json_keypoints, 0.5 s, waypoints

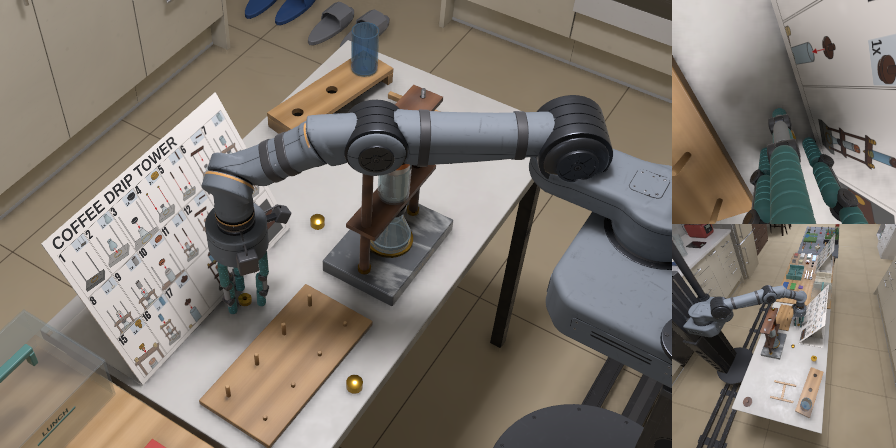R 639 287 14, 0 0 -100, 92 39 0, 44. Base. Camera -72 1065 1369, 37 -56 -74, -83 -55 0
{"arm": {"points": [639.6, 287.1, 134.1, 609.8, 274.4, 14.2, 668.7, 299.5, 14.0]}, "base": [0.0, 0.0, 0.000]}

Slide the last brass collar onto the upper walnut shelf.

{"arm": {"points": [639.2, 285.9, 133.3, 620.9, 278.8, 13.3, 657.8, 294.5, 13.4]}, "base": [0.0, -0.7, 0.000]}
